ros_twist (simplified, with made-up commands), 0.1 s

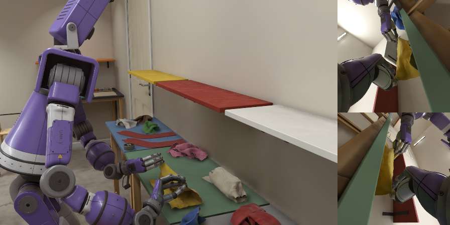R 409 -255 91, 98 0 18, -6 94 33, 0, tips 15 41 122, 22 55 125, 4 53 124, -12 50 122. L 398 -15 99, 98 0 22, 8 94 -33, 0, tips 16 -42 122, 21 -57 125, 4 -55 125, -13 -53 122. Base. Camera 18 -1287 605, 31 93 -22, 95 -32 -2

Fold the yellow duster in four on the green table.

right_twist: {linear: {x: 0.010, y: 0.008, z: 0.018}, angular: {x: 0.04, y: 0.09, z: 0.00}}
right_gripper: {position: 0.000}
right_thumb: {thumb_x: 0.000, thumb_y: 0.000, thumb_z: 0.000}
right_index: {index_x: 0.000, index_y: 0.000, index_z: 0.000}
right_middle: {middle_x: 0.000, middle_y: 0.000, middle_z: 0.000}
right_ring: {ring_x: 0.000, ring_y: 0.000, ring_z: 0.000}
left_twist: {linear: {x: 0.020, y: 0.002, z: 0.016}, angular: {x: -0.02, y: 0.06, z: 0.01}}
left_gripper: {position: 0.001}
left_thumb: {thumb_x: 0.000, thumb_y: 0.000, thumb_z: 0.000}
left_index: {index_x: 0.000, index_y: 0.000, index_z: 0.000}
left_middle: {middle_x: 0.000, middle_y: 0.000, middle_z: 0.000}
left_ring: {ring_x: 0.000, ring_y: 0.000, ring_z: 0.000}
cmd_vel: {linear: {x: 0.000, y: 0.000}, angular: {z: 0.00}}
